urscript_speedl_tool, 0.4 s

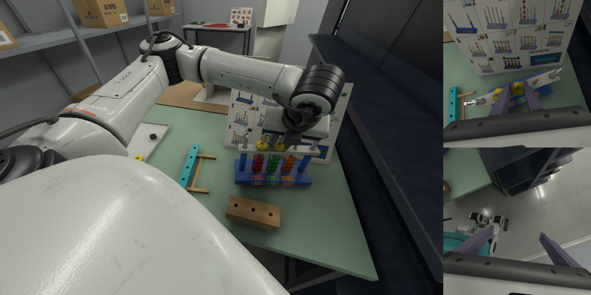R 366 206 -200, 0 100 0, 70 0 -72, 128. L 178 335 366, 12 86 49, 97 0 -24, 34. Base. Head 46 44. Camera 493, 0 69 72, 100 0 0

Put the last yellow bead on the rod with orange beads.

speedl(in_tool([0.000, 0.000, 0.000, 0.00, 0.00, 0.00]), a=5) # right
rq_move(0) # right
speedl(in_tool([0.000, 0.000, 0.000, 0.00, 0.00, 0.00]), a=5) # left
rq_move(158) # left
set_base([0.000, 0.000, 0.000])
set_head([0.00, 0.00])
